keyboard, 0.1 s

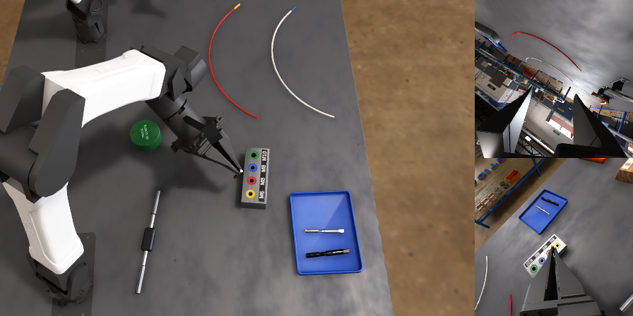R -4 723 350, 59 70 -41, -63 8 -77, 4. L -114 703 834, 74 55 -39, 21 36 91, 75. Camera 828, 0 89 46, 100 0 0

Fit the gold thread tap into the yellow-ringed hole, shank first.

R> a1 f2 k2 q2 x4
